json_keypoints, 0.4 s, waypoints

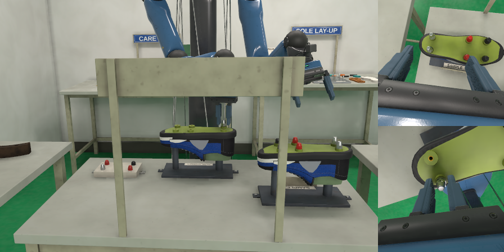R 494 121 973, 0 0 -100, -15 -99 0, 25. L 639 408 1085, 61 21 -77, 6 -97 -21, 94. Base. Camera 1803 151 1304, -96 -12 -26, -12 99 -2
{"right": {"points": [494.4, 121.2, 1092.7, 497.7, 143.7, 972.7, 490.9, 99.0, 972.7]}, "left": {"points": [566.4, 383.2, 1176.9, 643.1, 352.6, 1072.9, 635.8, 463.7, 1097.2]}, "base": [0.0, 0.0, 0.000]}

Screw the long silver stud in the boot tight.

{"right": {"points": [494.3, 121.6, 1092.2, 496.4, 136.2, 972.2, 492.0, 107.2, 972.2]}, "left": {"points": [566.3, 383.2, 1177.0, 643.0, 352.5, 1072.9, 635.7, 463.7, 1097.2]}, "base": [-0.2, 0.1, 0.000]}
